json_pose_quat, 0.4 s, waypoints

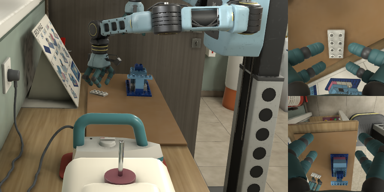R 392 -282 197, 0 0 -100, -100 5 0, 76, tips 19 -46 131, 19 46 131, -19 46 131, -19 -45 131. L 547 57 38, -1 0 -100, 58 82 0, 34, tips 19 25 110, 19 -25 110, -19 -25 109, -19 25 109. Base. Camera 583 1559 506, -13 -94 -31, -99 12 6
{"right": {"position": [0.392, -0.282, 0.197], "rotation": [0.001, 0.690, -0.724, 0.000], "gripper": 0.076, "thumb": [0.019, -0.046, 0.131], "index": [0.019, 0.046, 0.131], "middle": [-0.019, 0.046, 0.131], "ring": [-0.019, -0.045, 0.131]}, "left": {"position": [0.547, 0.057, 0.038], "rotation": [0.003, -0.302, -0.953, 0.001], "gripper": 0.034, "thumb": [0.019, 0.025, 0.110], "index": [0.019, -0.025, 0.110], "middle": [-0.019, -0.025, 0.109], "ring": [-0.019, 0.025, 0.109]}, "base": [0.000, 0.000, 0.000]}

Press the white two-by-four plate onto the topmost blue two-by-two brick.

{"right": {"rotation": [0.001, 0.690, -0.724, 0.001], "thumb": [0.019, -0.047, 0.131], "index": [0.019, 0.047, 0.131]}, "left": {"position": [0.546, 0.058, 0.031], "rotation": [0.000, -0.301, -0.954, 0.000], "thumb": [0.019, 0.026, 0.110], "index": [0.019, -0.026, 0.110]}}
